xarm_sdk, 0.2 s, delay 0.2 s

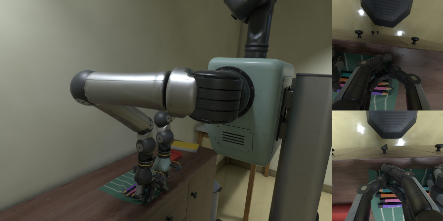R 395 -56 820, 0 1 -100, -6 100 1, 0, tips 0 -3 145, 23 -4 145, 0 9 148, -23 -3 144. L 398 66 818, 1 -1 -100, -6 100 -1, 0, tips 0 4 142, 23 0 143, 0 -12 147, -23 0 143. Base. Camera -110 682 1359, 55 -81 -21, -82 -57 5
right.set_servo_cartesian([395.3, -56.0, 819.7, 179.4, -0.2, -176.3])
right.set_gripper_position(0)
right.move_thumb(0.0, -3.3, 144.7)
right.move_index(23.0, -4.4, 144.7)
right.move_middle(0.0, 8.9, 148.2)
right.move_ring(-23.0, -3.4, 144.5)
left.set_servo_cartesian([398.0, 65.7, 818.2, -179.4, 0.5, -176.6])
left.set_gripper_position(0)
left.move_thumb(0.0, 4.2, 141.9)
left.move_index(23.0, 0.3, 143.0)
left.move_middle(0.0, -12.0, 147.0)
left.move_ring(-23.0, 0.3, 143.0)
base.move(0.0, 0.0, 0.0)

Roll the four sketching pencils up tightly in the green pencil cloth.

right.set_servo_cartesian([396.0, -61.3, 830.1, 179.5, -0.3, -176.4])
right.set_gripper_position(202)
right.move_thumb(0.0, -25.2, 144.4)
right.move_index(23.0, 23.1, 146.1)
right.move_middle(0.0, 23.1, 146.5)
right.move_ring(-23.0, 23.1, 146.5)
left.set_servo_cartesian([398.1, 66.0, 816.9, -179.7, 0.5, -176.6])
left.move_thumb(0.0, -7.8, 135.9)
left.move_index(23.0, 1.6, 142.9)
left.move_middle(0.0, 2.0, 141.9)
left.move_ring(-23.0, 1.6, 142.0)
base.move(0.0, -0.1, 0.0)
